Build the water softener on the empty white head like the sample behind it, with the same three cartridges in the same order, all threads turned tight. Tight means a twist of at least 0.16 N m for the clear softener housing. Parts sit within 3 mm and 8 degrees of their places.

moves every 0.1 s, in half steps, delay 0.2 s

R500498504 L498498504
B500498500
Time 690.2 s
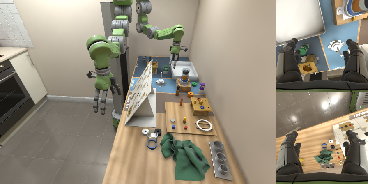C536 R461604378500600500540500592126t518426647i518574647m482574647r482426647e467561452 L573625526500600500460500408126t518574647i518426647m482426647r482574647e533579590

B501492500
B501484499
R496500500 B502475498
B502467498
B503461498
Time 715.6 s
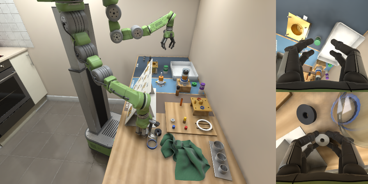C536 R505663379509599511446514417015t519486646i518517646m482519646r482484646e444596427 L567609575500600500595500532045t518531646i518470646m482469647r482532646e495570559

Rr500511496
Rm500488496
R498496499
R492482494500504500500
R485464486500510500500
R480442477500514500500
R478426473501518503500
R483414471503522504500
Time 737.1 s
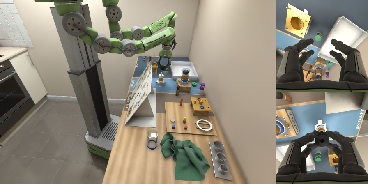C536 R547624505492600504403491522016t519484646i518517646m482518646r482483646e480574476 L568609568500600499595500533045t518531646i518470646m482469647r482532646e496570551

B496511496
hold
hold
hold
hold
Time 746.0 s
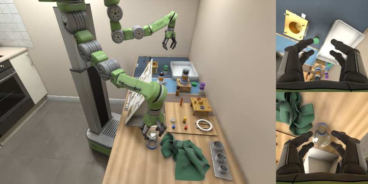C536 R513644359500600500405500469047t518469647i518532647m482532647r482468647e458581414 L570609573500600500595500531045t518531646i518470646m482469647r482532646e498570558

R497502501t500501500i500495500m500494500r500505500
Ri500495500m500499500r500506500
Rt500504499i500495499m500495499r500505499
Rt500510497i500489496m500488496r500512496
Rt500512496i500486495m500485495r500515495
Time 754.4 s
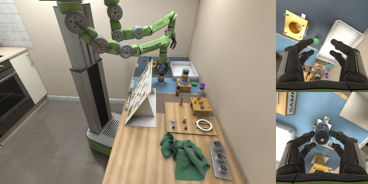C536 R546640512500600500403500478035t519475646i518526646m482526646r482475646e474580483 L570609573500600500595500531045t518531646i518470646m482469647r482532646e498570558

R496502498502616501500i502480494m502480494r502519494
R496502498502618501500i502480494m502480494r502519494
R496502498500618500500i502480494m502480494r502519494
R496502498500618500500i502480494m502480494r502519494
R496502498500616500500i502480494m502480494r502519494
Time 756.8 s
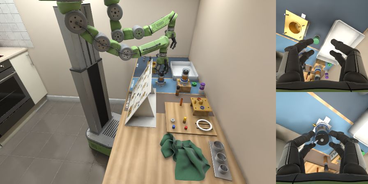C536 R546641511500600500590500543040t519472646i518529646m482529647r482472646e474583483 L570609573500600500595500531045t518531646i518470646m482469647r482532646e498570558

R496498500500434500500t500496500i500504500r500496500
R496498498500410500500m500501500
R498496499500396500500
R496498498500390500500
R496498498500388500500
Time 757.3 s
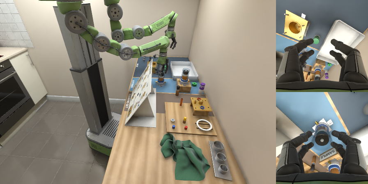C536 R546641512500600500562500578052t519466646i518534646m482534647r482467646e474583483 L570609573500600500595500531045t518531646i518470646m482469647r482532646e498570558

R496498498500390500500
R498496499500390500500
R496498498500388500500
R496498498501388498500
R496498498500390500500
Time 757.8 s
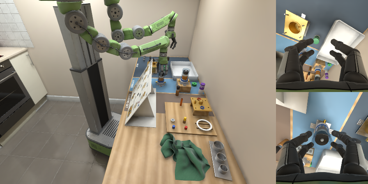C536 R546641511500600500469500595052t519466646i518534646m482534647r482467646e474582483 L570609573500600500595500531045t518531646i518470646m482469647r482532646e498570558

R497496501500390500500
R497496501500390500500
R496498498501388498500
R496498498501390498500
R496498498498390499500
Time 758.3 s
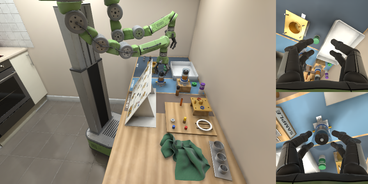C536 R546640512500600500403500525052t519466646i518534646m482534647r482467646e474580483 L570609573500600500595500531045t518531646i518470646m482469647r482532646e498570558

R498496499498390499500
R496498498500388500500
R496498498500388500500
R496498498500388500500
R496498498500390500500
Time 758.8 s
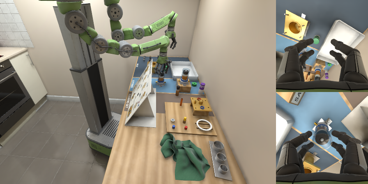C536 R546640511500600500426500432052t519466646i518534646m482534647r482467646e474579483 L570609573500600500595500531045t518531646i518470646m482469647r482532646e498570558

R496498498500390500500
R498496499500388500500
R497496501500400500500
R496498500500420500500
R496498498500448500500
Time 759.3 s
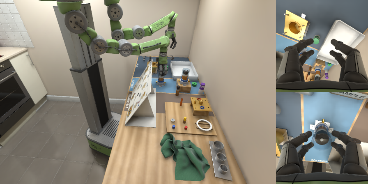C536 R546640511500600500507500400052t519466646i518534646m482534647r482467646e474576483 L570609573500600500595500531045t518531646i518470646m482469647r482532646e498570558

R496498498500476500500
hold
hold
Rt500503500i500497500m500497500r500502500
Rt500505500i500495500m500495500r500505500
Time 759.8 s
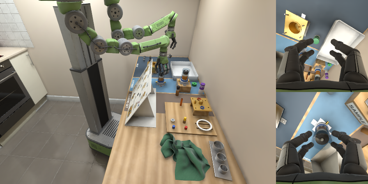C536 R546640511500600499555500417052t519466646i518534646m482534647r482467646e474575483 L570609573500600500595500531045t518531646i518470646m482469647r482532646e498570558

hold
Rt500505500i500495500m500495500r500505500
Rt500505500i500495500m500495500r500505500
R496498498501504498500t500505500i500495500m500495500r500505500
R496498498501526498500t500501500i500499500m500498500r500501500
R496500498500552500500t500506498i500491498m500491498r500508498
R498500499502582501500t500511496i500484495m500483495r500516495
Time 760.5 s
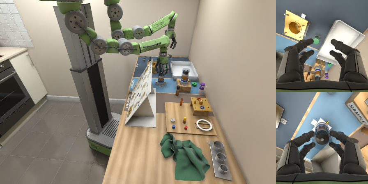C536 R546640512500600500554500416039t519473647i518528647m482528647r482472647e474575483 L570609573500600500595500531045t518531646i518470646m482469647r482532646e498570558

R498500499500602500500t500515495i500479493m500479493r500520493
R496498498500612500500r500519494
R496498498500614500500t499513496i500481494
R496498498501616498500
R496498498500616500500
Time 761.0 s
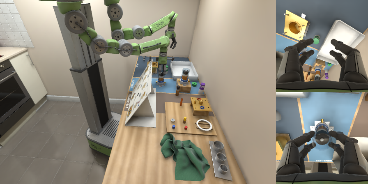C536 R546640512500600500484500401036t519474646i518526646m482526646r482474646e474577483 L570609573500600500595500531045t518531646i518470646m482469647r482532646e498570558

R496498498500616500500
R496498498500614500500
R496498498500614500500
R496498498500614500500
R496498498500614500500
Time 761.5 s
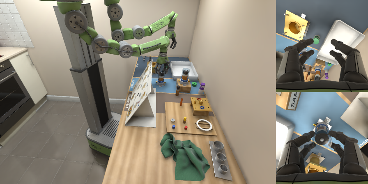C536 R546640511500600500407500464036t519474646i518526646m482526646r482474646e474580483 L570609573500600500595500531045t518531646i518470646m482469647r482532646e498570558

R498498499500616500500
R496498498500616500500
R496498498500616500500
R498498499500614500500
R496498498500616500500
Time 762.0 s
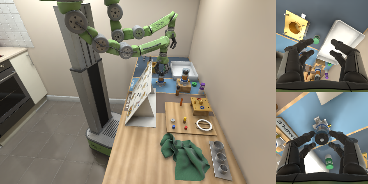C536 R546640511500600500415500553036t519474646i518526646m482526646r482474646e474581483 L570609573500600500595500531045t518531646i518470646m482469647r482532646e498570558

R496498498500616500500
R498498499500614500500
R496498498501614498500
R496498498501616498500
R496498498500616500500
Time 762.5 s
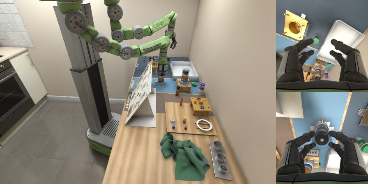C536 R546640511500600500512500599036t519474646i518526646m482526646r482474646e474582483 L570609573500600500595500531045t518531646i518470646m482469647r482532646e498570558

R498498499500612500500
R496498498500594500500
R496498498500570500500
R496498498500540500500
R496498498
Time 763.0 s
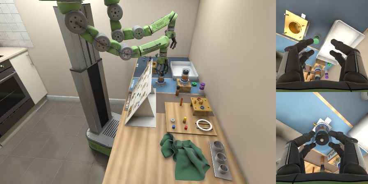C536 R546640511500600500589500545036t519474646i518526646m482526646r482474646e474583483 L570609573500600500595500531045t518531646i518470646m482469647r482532646e498570558

R496498498501502498500
hold
hold
Rt500510497i500486496m500485496r500514496
Rt500503499i500495499m500495499r500505499
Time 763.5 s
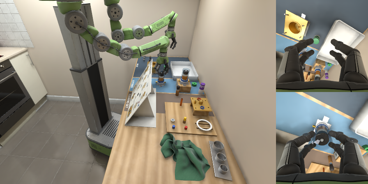C536 R546641511500600500596500529036t519474646i518526646m482526646r482474646e474584483 L570609573500600500595500531045t518531646i518470646m482469647r482532646e498570558

Rt500499500i500501500m500501500r500499500
Rt500499500i500501500m500501500r500499500
R498500499500498500500t500498500i500502500m500502500r500498500
R498500499500490500500t500498500i500502500m500502500r500498500
R496498498500468500500t500495500i500505500m500505500r500495500
R496498498500446500500t499495500r500494500
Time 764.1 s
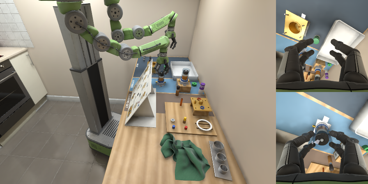C536 R546641511500600500595500530041t519471646i518529646m482529646r482471646e474583483 L570609573500600500595500531045t518531646i518470646m482469647r482532646e498570558

R496498498500418500500r500496500
R496498498500398500500m500502500
R496498498500388500500i500501500
R496498500500386500500
R497498501500384500500
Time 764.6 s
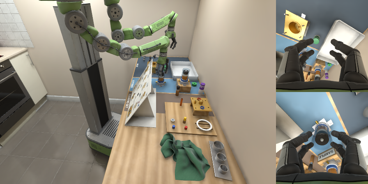C536 R546641511500600500557500582051t518466646i518533646m482533646r482466646e474583483 L570609573500600500595500531045t518531646i518470646m482469647r482532646e498570558

R498498499500384500500
R498496499500384500500
R496498498500384500500
R496498498501386498500
R495498497501386498500
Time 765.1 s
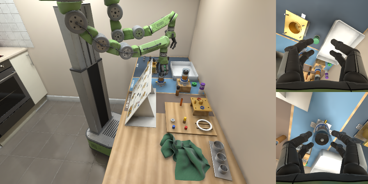C536 R546640512500600500458500591051t518466646i518533646m482534646r482466646e474582483 L570609573500600500595500531045t518531646i518470646m482469647r482532646e498570558

R496498498500386500500
R498498499498386499500
R498498499498386499500
R496498500500384500500
R496498500500386500500
